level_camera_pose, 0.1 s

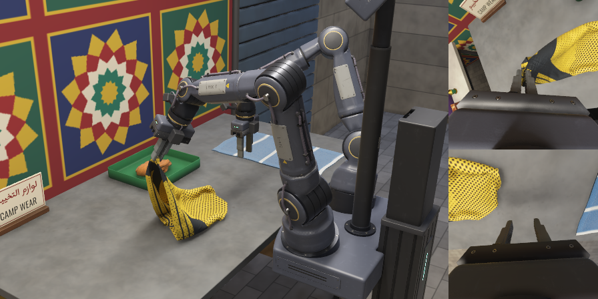R 75 750 1758, 1 100 1, 55 -1 84, 45. L -185 633 1446, -48 87 9, 80 39 46, 7. Base. Camera 1714, 0 39 92, 100 -1 0
R519687690501600501555499584045 L454658612452587509580539546007 B500500500

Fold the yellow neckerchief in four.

R511689680500600500554499584045 L449668599459591505582534546004
